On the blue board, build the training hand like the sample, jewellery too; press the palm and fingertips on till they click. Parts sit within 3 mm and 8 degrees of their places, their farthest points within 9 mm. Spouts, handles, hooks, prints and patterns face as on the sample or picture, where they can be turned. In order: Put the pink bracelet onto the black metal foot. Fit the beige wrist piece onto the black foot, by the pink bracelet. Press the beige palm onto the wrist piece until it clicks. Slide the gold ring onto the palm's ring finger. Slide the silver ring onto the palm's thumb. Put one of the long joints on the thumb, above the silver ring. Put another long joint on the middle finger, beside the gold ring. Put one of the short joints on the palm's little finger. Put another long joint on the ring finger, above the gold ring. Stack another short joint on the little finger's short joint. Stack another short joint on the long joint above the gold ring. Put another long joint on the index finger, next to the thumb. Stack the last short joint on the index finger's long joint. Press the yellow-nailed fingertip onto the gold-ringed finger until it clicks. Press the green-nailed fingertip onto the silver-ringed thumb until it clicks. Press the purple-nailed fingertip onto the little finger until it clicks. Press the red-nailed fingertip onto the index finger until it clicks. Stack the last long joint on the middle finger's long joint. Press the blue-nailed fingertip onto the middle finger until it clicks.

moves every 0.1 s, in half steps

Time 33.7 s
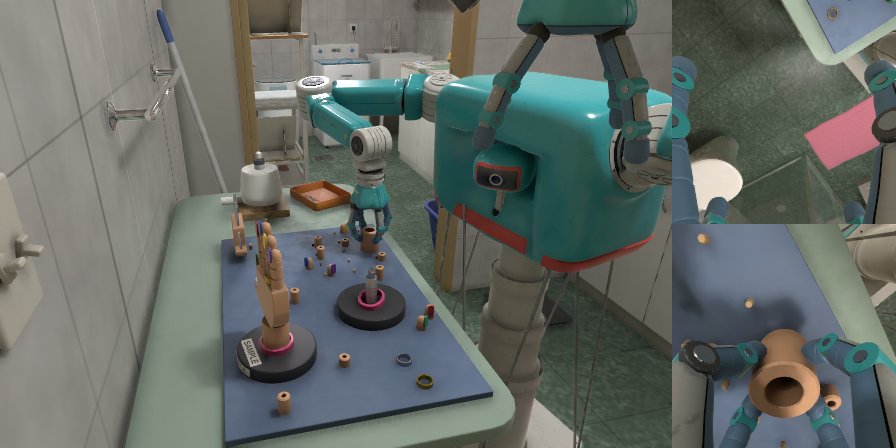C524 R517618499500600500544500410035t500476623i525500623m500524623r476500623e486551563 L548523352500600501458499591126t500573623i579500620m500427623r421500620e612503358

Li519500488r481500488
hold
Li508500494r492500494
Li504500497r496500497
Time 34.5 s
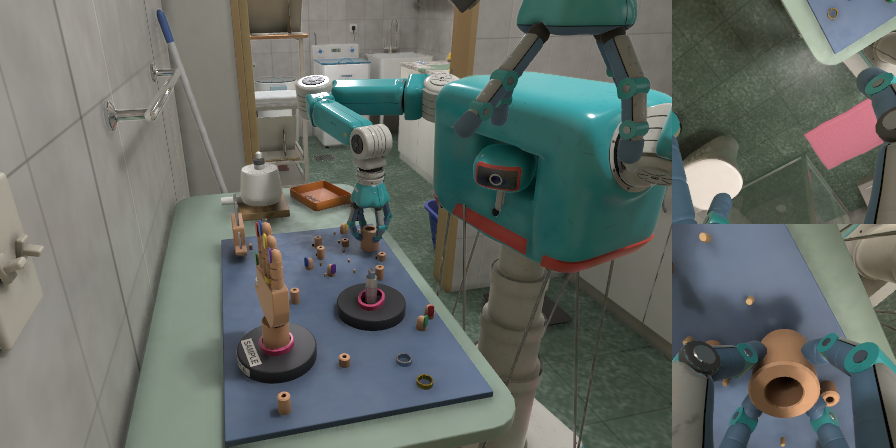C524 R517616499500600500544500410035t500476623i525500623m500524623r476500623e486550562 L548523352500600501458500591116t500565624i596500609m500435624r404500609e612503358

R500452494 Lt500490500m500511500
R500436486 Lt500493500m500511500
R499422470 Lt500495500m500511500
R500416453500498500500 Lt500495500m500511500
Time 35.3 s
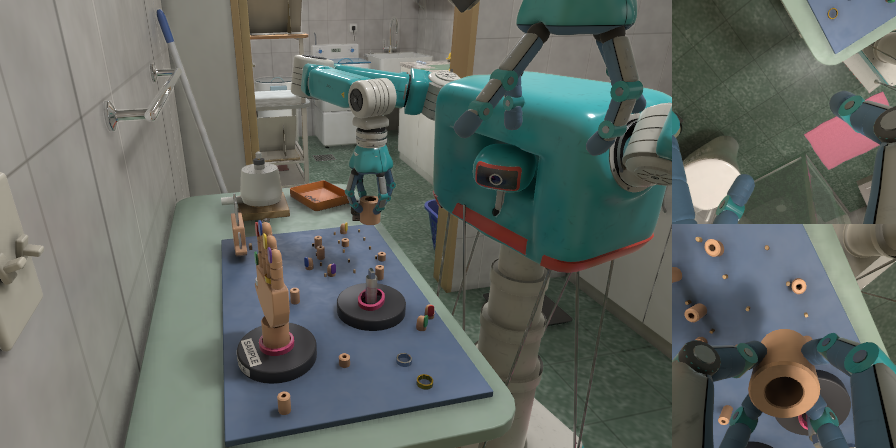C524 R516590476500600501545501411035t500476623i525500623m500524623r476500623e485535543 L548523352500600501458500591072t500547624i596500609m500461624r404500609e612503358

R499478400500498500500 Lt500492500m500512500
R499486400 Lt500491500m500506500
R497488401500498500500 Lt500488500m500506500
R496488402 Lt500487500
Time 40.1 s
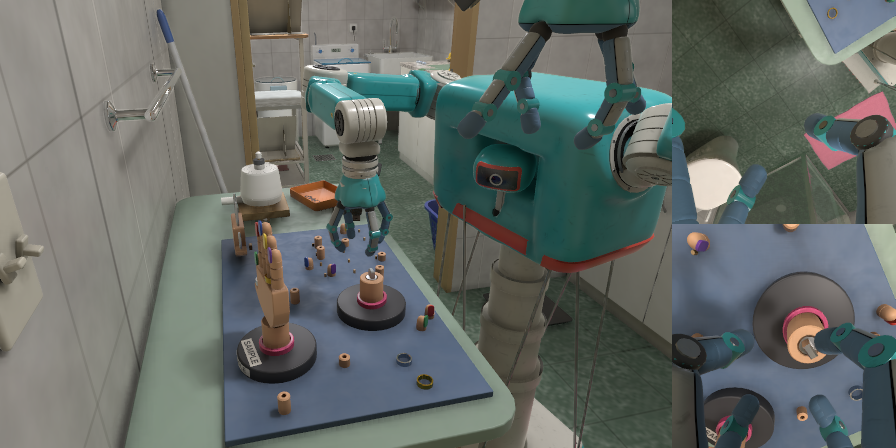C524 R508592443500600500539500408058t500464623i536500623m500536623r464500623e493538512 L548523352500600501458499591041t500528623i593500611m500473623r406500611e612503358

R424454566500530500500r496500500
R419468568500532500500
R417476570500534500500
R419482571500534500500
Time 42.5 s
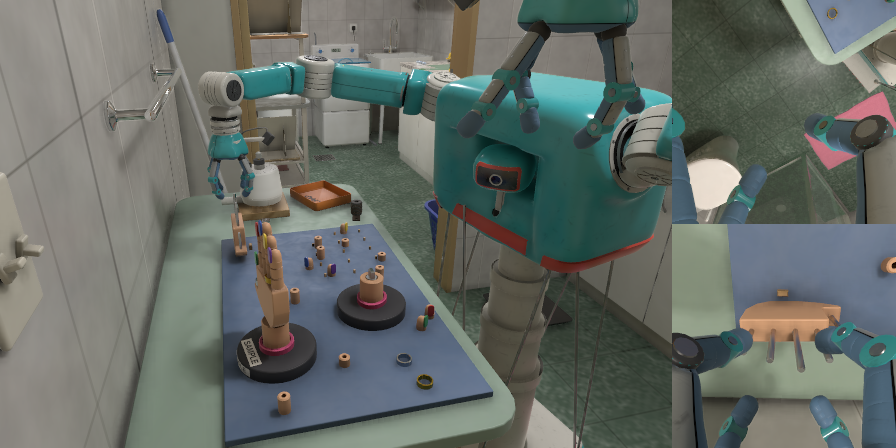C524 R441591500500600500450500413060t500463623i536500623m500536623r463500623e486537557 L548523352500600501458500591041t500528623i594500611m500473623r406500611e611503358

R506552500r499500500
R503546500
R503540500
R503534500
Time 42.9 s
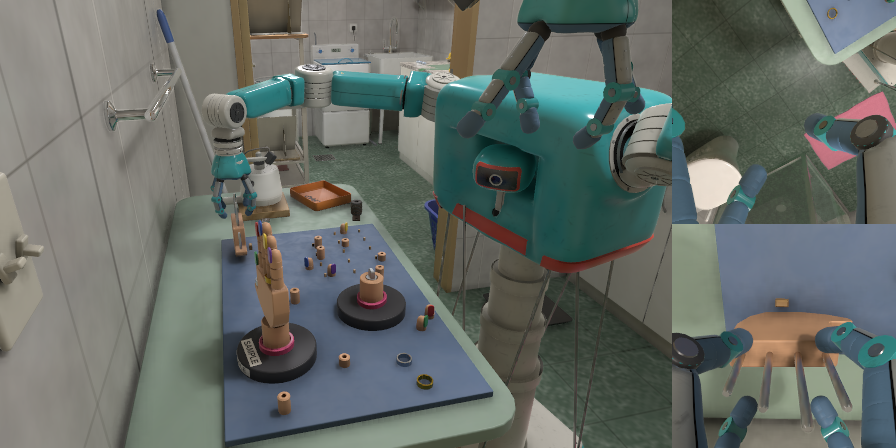C524 R442601500500600500450500413060t500464623i537500624m500537624r463500623e485543558 L548523352500600501458499591041t500528623i593500611m500473623r406500611e611503358

R503532500
R501532501t500501501i498500500m500498500r502500500
R501528501t500504501i494500500m500494500r505500500
R501522501t500505500
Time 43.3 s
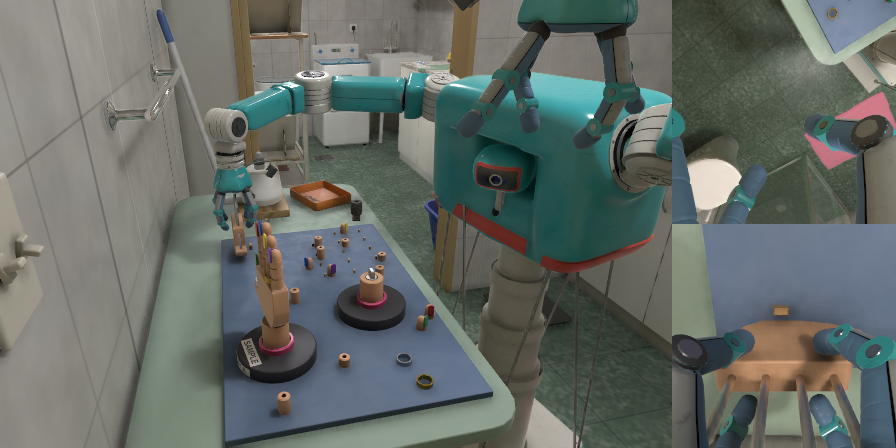C524 R442608500500600500450500413055t500466624i533500624m500534624r466500623e485546558 L548523352500600501458499591041t500528623i593500611m500473623r406500611e611503358

R501512501t500506500i494500500m500494500r505500500
Rt500506500i494500500m500494500r505500500
Rt500506500i494500500m500494500r505500500
Rt500506500i494500500m500494500r505500500
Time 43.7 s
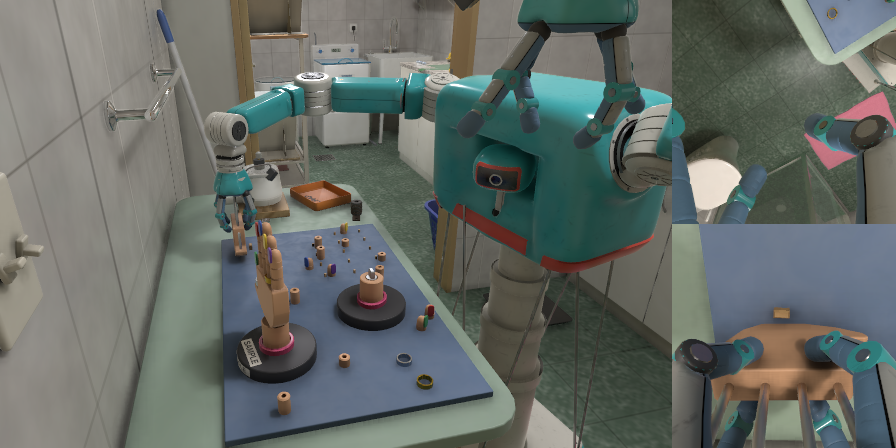C524 R442610500500600500450500413041t500473623i527500624m500527624r471500623e485547558 L548523352500600501458499591041t500528623i594500611m500473623r406500611e611503358

Rt500506500i494500500m500494500r505500500
Rt500506500i494500500m500497500r505500500
Rt500503499i496500498m500496498r503500499
Rt500513494i481500491m500480491r518500492
Rt500522487i468500480m500467480r531500482
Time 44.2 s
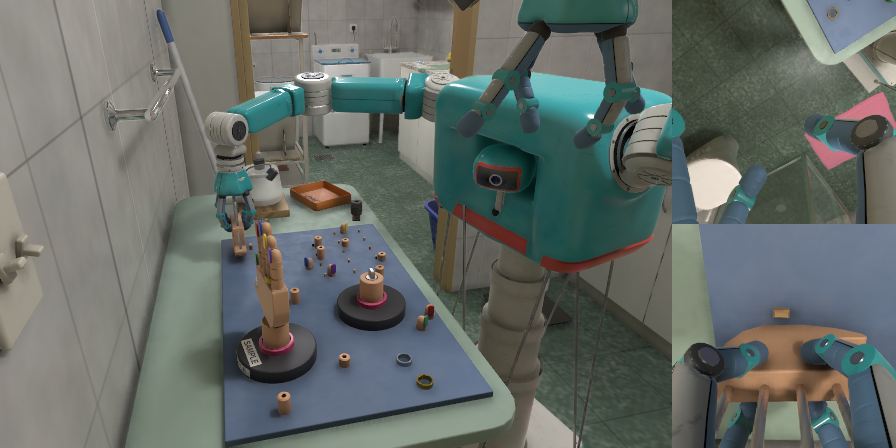C524 R442610500500600500450500413034t500477623i524500623m500525623r474500623e485547558 L548523352500600501458500591041t500528623i593500611m500473623r406500611e611503358

Rt500527483i462500474m500461474r537500476
Ri464500475m500463475
Rt500525485
hold
R503494500
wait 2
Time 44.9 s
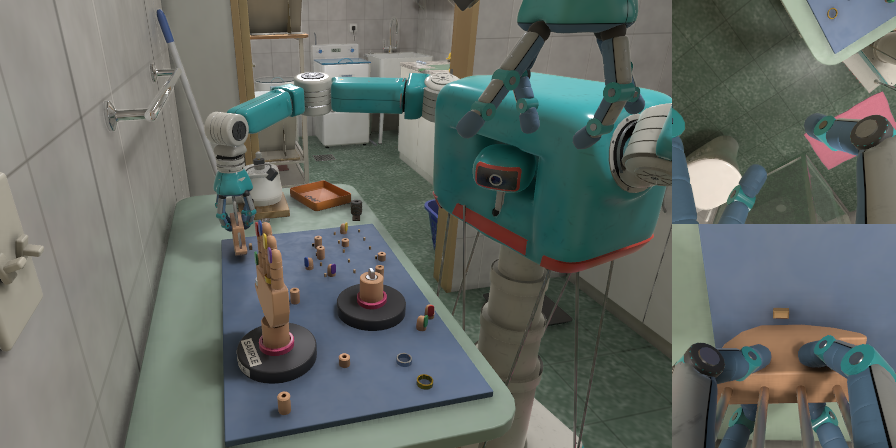C524 R442610500500600500450500413031t500479622i522500623m500523623r476500622e485547558 L548523352500600501458500591041t500528623i593500611m500473623r406500611e611503358

hold
R503484500e499484496
R506468497e499478496
R516450488
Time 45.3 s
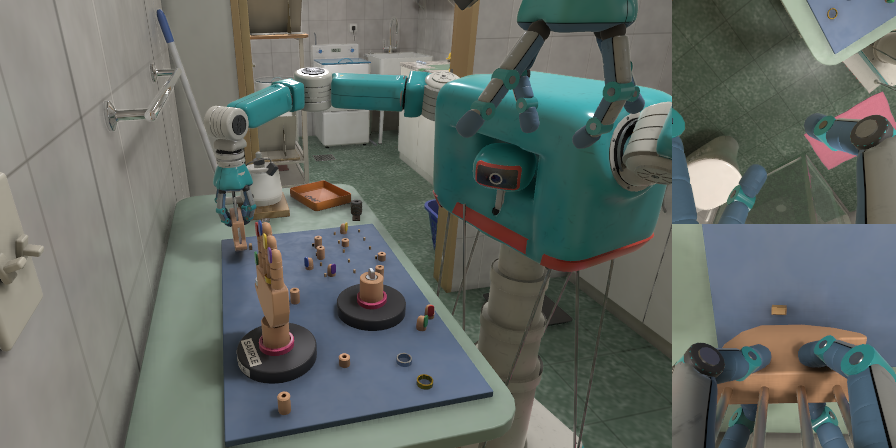C524 R443606499500600500450500413031t500479622i522500623m500523623r476500622e485544557 L548523352500600501458499591041t500528623i594500611m500473623r406500611e612502358

R529440478
R545432463
R562438452
R572448443
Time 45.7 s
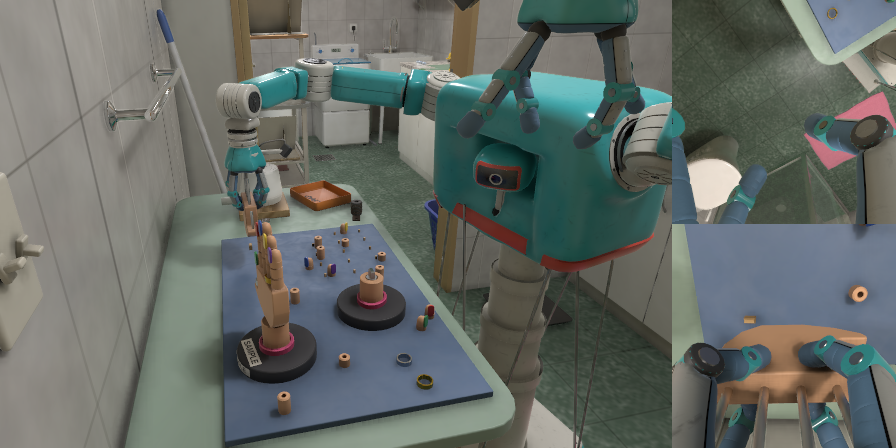C524 R453593490500600500450500413031t500479622i522500623m500523623r476500622e485539556 L548523352500600501458500591041t500528623i594500611m500473623r406500611e612503358

R577456439501502499500
R580466436e501480460
R581472435e503478456
R581476435
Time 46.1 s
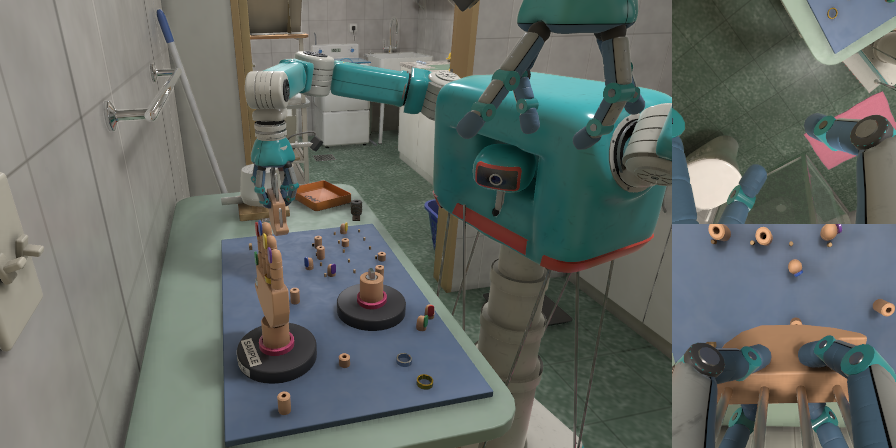C524 R470586475500600500449500414031t500479622i522500623m500523623r476500622e486534547 L548523352500600501458500591041t500528623i594500611m500473623r406500611e612503358

R581478435
R581480435500502500500
R580482433
R581482435i464501475r536501476
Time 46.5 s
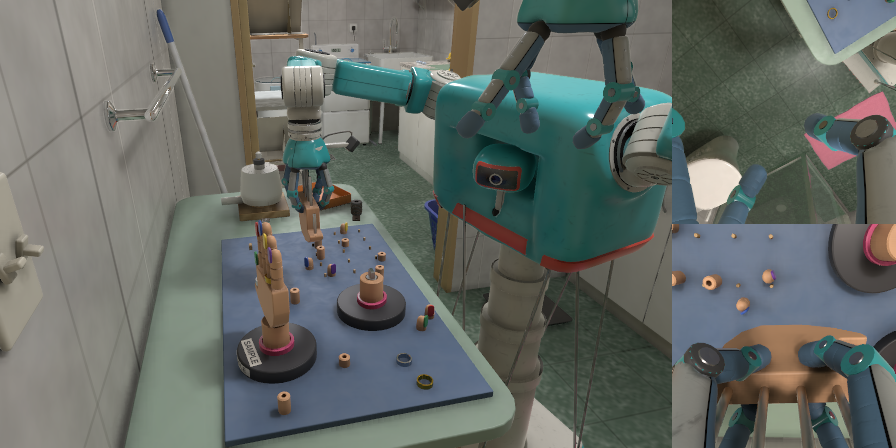C524 R488583460500600500448501414031t500479622i522500623m500523623r476500622e487532534 L548523352500600501458500591041t500528623i594500611m500473623r406500611e612503358

R581482435i464501475r536501476e519484433
R581482435i464501475r536501476e525480430
R581484435i464501475r536501476
R575484437499502499500i464502475m500463474r536502476
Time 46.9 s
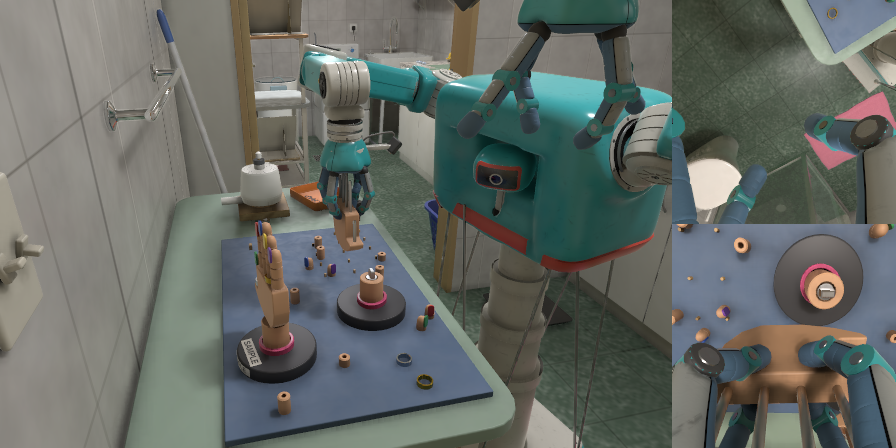C524 R505580446501600500448501414031t500479622i522500623m500523623r476500622e492528519 L548523352500600501458500591041t500528623i594500611m500473623r406500611e612503358

R567484445i464502475r536502476
R549488462i464502475r536502476
R530492477i464502475r536502476
R514494489i464502475r536502476
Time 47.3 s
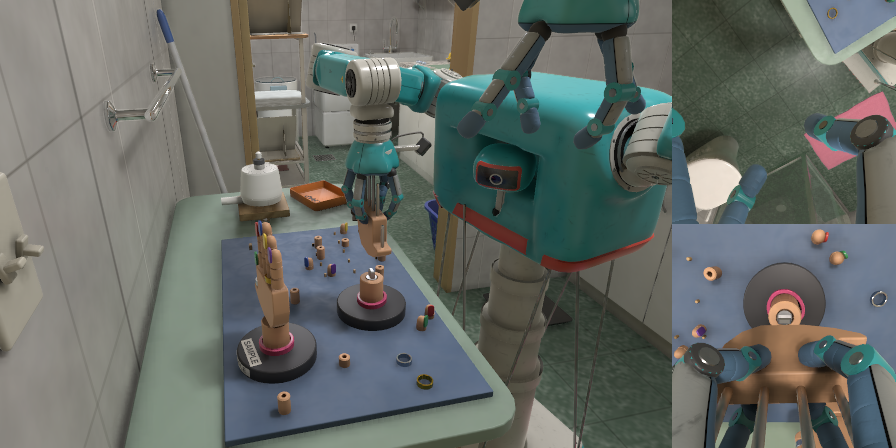C524 R515578438501600500447501415031t500479622i522500623m500523623r476500622e497527508 L548523352500600501458500591041t500528623i594500611m500473623r406500611e612503358

Ri464502475r536502476
R501496501i464502475r536502476
Ri464502475r536502476
Ri464502475r536502476
Ri464502475r536502476
R501498501i464502475r536502476
Ri464502475r536502476
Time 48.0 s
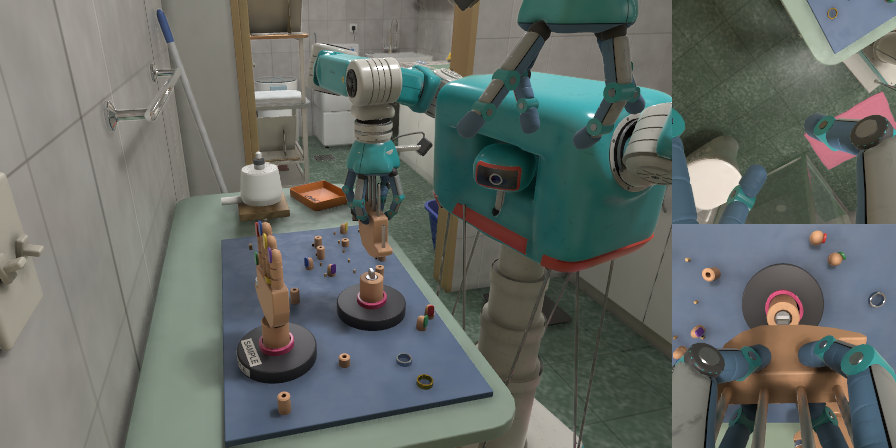C524 R515578438501600500448500415031t500479622i522500623m500523623r476500622e498527508 L548523352500600501458499591041t500528623i594500611m500473623r406500611e612503358

R501498501i464502475r536502476
Ri464502475r536502476
Ri464502475r536502476
R501496501i464502475r536502476
R501502501i464502475r536502476
R501512501500502503500i464502475r536502476
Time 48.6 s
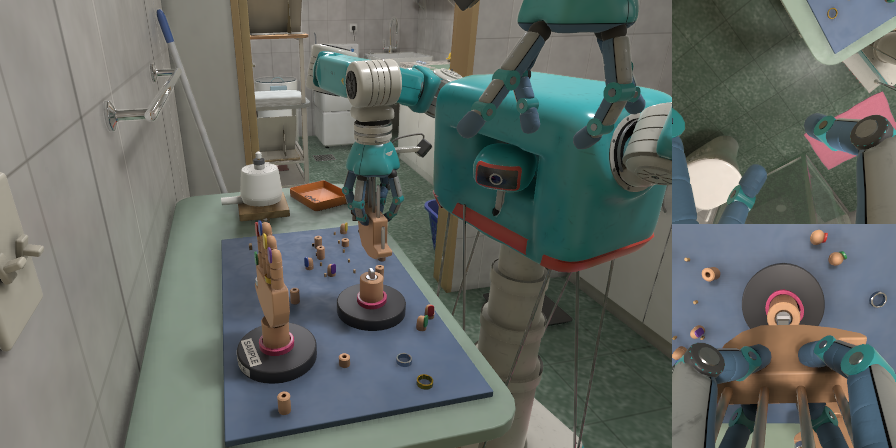C524 R515579438501600500447500415031t500479622i522500623m500523623r476500622e498528508 L548523352500600501458499591041t500528623i594500611m500473623r406500611e612503358

R503522500i464503475r536503476
R504530502499502501500i464503475r536503476
R504532502i464503475r536503476
R501528501499502501500i464503475r536503476
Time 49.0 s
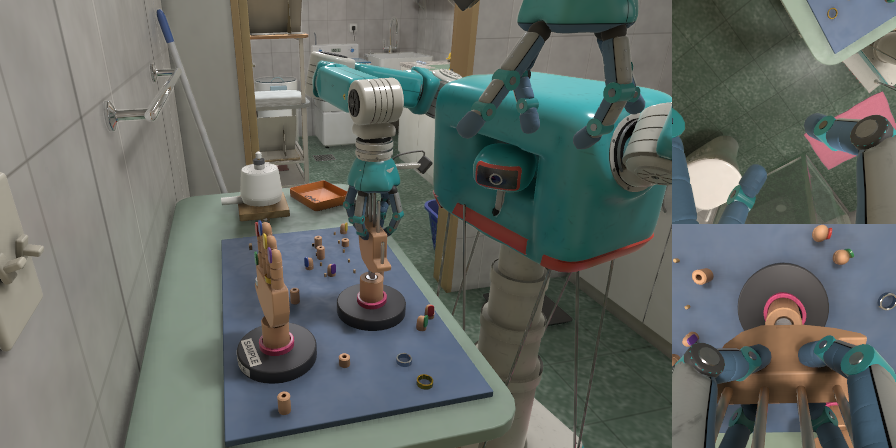C524 R515586438500600499446499416031t500479622i522500623m500523623r476500622e497531508 L548523352500600501458500591041t500528623i594500611m500473623r406500611e612503358

R503522500i464503475r536503476
R503514500i464503475r536503476
R501510501i464503475r536503476
R501508501t500524486i464503475r536503476
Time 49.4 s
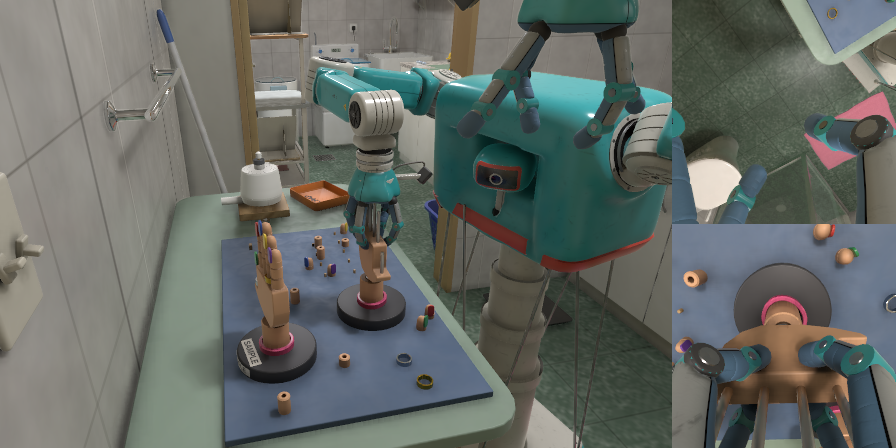C524 R515590438499600499446499416031t500479622i522500623m500523623r476500622e496533508 L548523352500600501458499591041t500528623i594500611m500473623r406500611e612503358

R501506501i464503475r536503476
Ri464503475r536503476
Ri464503475r536503476
Ri464503475r536503476
Ri464503475r536503476
R500498500i464503475r536503476
R500504500i464503475r536503476
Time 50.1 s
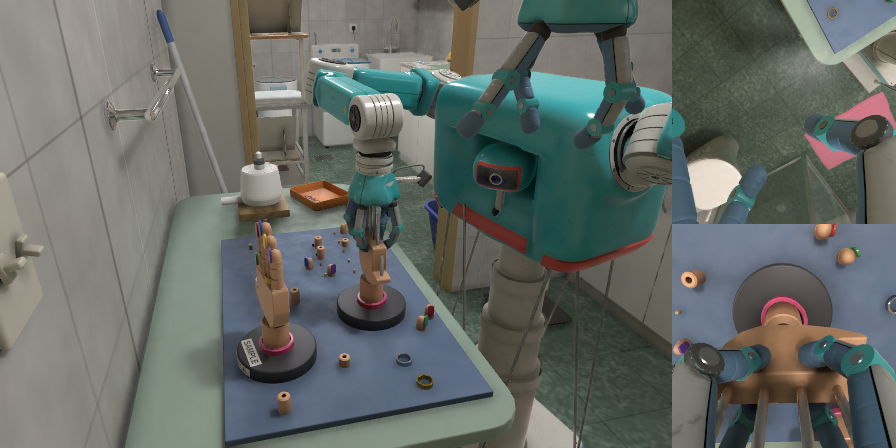C524 R515591438499600499446499416031t500479622i522500623m500523623r476500622e496534508 L548523352500600501458499591041t500528623i594500611m500473623r406500611e612503358

R503510500i464503475r536503476e500502500
R501512501i464503475r536503476
R501518501i464503475r536503476
R501524501i464503475r536503476
